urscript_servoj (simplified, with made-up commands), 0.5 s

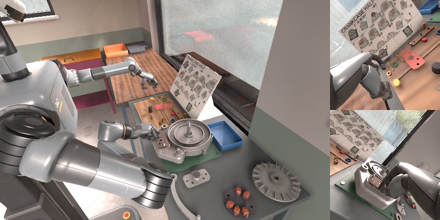R joints 53 31 -104 122 -16 -105 114, 407 32 112, 44 -2 -90, 90 -1 44, 0, tips 17 41 123, 24 53 125, 6 54 124, -13 42 57. L joints -3 62 2 96 65 -55 -5, 533 518 106, -1 0 -100, -99 12 1, 22, tips 17 -20 108, 26 -73 109, 6 -44 75, -13 -40 67. Torso joints 762. Base. Camera 286 -575 702, 24 78 -58, 93 -35 -8
right: servoj([0.9265, 0.5331, -1.8145, 2.1328, -0.2750, -1.8348, 1.9819])
right: rq_move(255)
right: set_thumb([0.017, 0.041, 0.123])
right: set_index([0.024, 0.053, 0.125])
right: set_middle([0.006, 0.054, 0.124])
right: set_ring([-0.013, 0.042, 0.057])
left: servoj([-0.0558, 1.0773, 0.0431, 1.6741, 1.1338, -0.9668, -0.0855])
left: rq_move(197)
left: set_thumb([0.017, -0.020, 0.108])
left: set_index([0.026, -0.073, 0.109])
left: set_middle([0.006, -0.044, 0.075])
left: set_ring([-0.013, -0.040, 0.067])
set_torso([0.762])
set_base([0.000, 0.000, 0.0000])

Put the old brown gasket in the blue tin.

right: servoj([0.9282, 0.5430, -1.8080, 2.1589, -0.2830, -1.8495, 1.9743])
right: set_thumb([0.019, 0.054, 0.118])
right: set_index([0.023, 0.045, 0.121])
right: set_middle([0.006, 0.047, 0.121])
left: servoj([-0.0625, 1.0785, 0.0479, 1.6814, 1.1330, -0.9668, -0.0827])
left: rq_move(196)
left: set_index([0.026, -0.072, 0.109])
set_base([0.000, 0.000, -0.0005])
